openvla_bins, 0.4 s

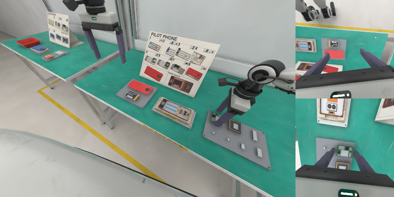R 354 91 492, 0 66 75, 52 -64 56, 83. L -178 -194 470, 0 65 76, -95 -23 20, 128. Base. Camera 464, 0 -65 -76

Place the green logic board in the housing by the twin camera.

128 131 131 128 128 128 166 128 128 128 128 128 128 255 128 128 128
